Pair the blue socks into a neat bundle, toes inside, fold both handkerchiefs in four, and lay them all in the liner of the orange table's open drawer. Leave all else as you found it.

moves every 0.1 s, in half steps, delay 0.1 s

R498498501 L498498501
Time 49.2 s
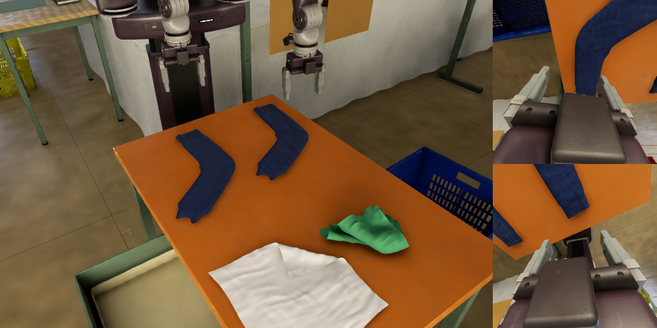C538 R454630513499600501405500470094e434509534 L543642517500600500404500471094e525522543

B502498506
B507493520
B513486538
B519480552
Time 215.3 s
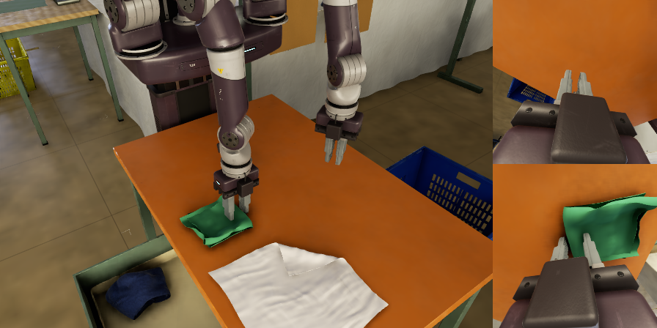C538 R492670420496600497418495443033e484544433 L554644439500600500412500547015e540527471

hold
R497508500498500501495
hold
R499508498500500500495
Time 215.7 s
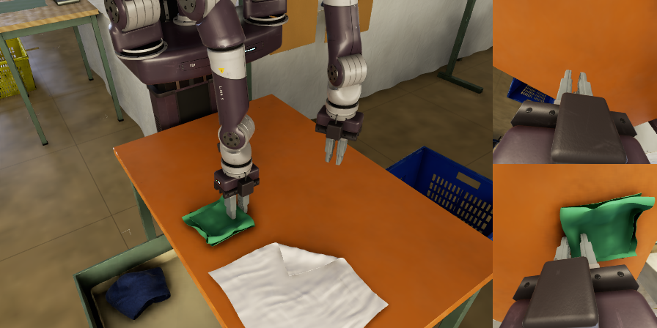C538 R493670421495600497418494443023e484544433 L554645439500600500412500547015e540527471

hold
R499508498500500500495
hold
R498508501500500500495
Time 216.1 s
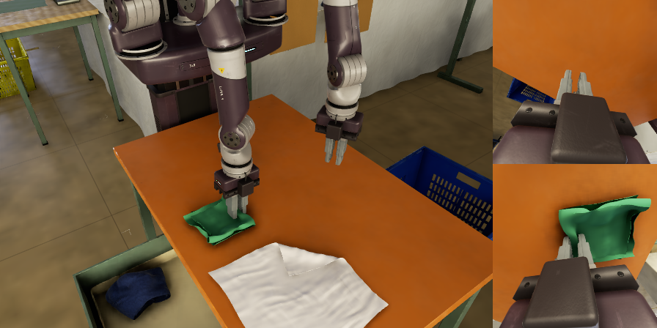C538 R493670420495600497418494443016e484544433 L554644439500600500412500547015e540527471

hold
R498508501500500500496
hold
R497508503
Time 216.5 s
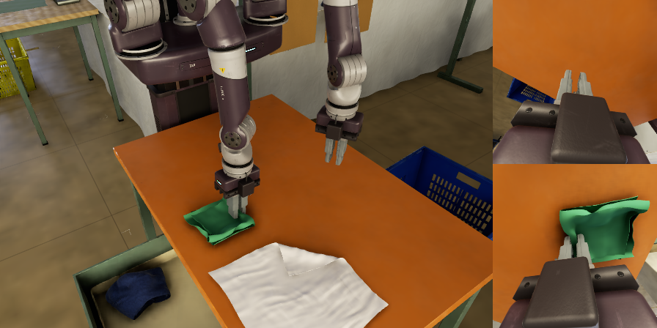C538 R493670420494600496418493443012e485544434 L554644439500600500412500547015e540527471

hold
R497508503502500499496
hold
hold
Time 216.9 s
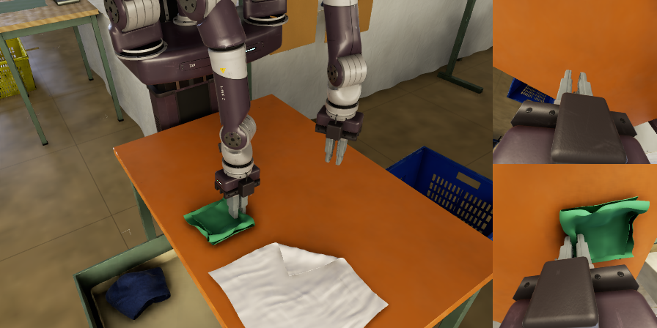C538 R493670420494600497418493443012e485544434 L554644439500600500412500547015e540527471

R497490503
R497472503
R498456501500500500497
R497452503
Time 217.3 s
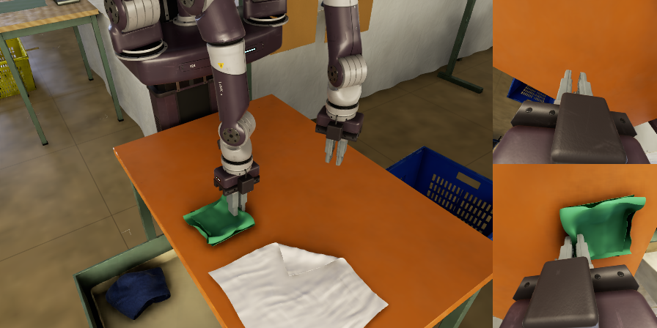C538 R492666420495600497418494443011e484542434 L554645438500600500412500547015e540527471

R500468503
R498488501
R498498501500500500500
hold
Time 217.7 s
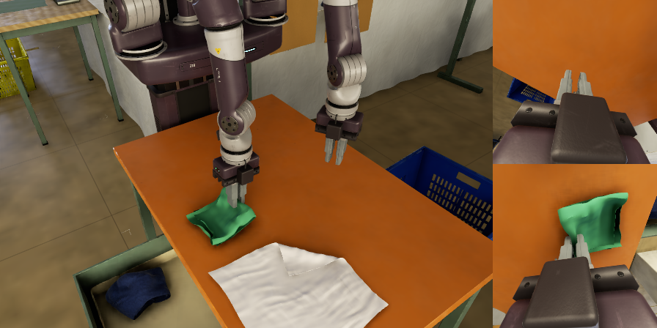C538 R492661420495600497418494443011e483536435 L554644438500600500412500547015e540527471

hold
R496466493502498496500
R494434481504494492500
R492420465502482490500
